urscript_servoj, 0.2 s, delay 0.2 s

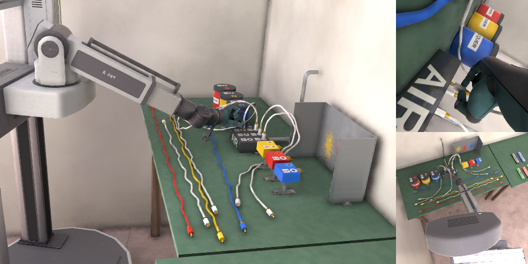R joints -15 63 90 112 -34 156, 712 268 873, 96 14 -24, -15 99 0, 0, tips 16 37 105, 19 57 103, 7 32 70, -8 29 64, -17 31 57. Torso joints 696. Base. Camera 701 -1433 1518, -10 92 -38, 99 13 5
servoj([-0.2568, 1.0969, 0.090, 1.9584, -0.5876, 2.7191])
rq_move(255)
set_thumb([0.016, 0.037, 0.105])
set_index([0.019, 0.057, 0.103])
set_middle([0.007, 0.032, 0.070])
set_ring([-0.008, 0.029, 0.064])
set_little([-0.017, 0.031, 0.057])
set_torso([0.696])
set_base([0.000, 0.000, 0.0000])

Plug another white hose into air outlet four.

servoj([-0.2503, 1.0773, 0.099, 1.9765, -0.5993, 2.6938])
set_thumb([0.023, 0.068, 0.075])
set_index([0.026, 0.031, 0.076])
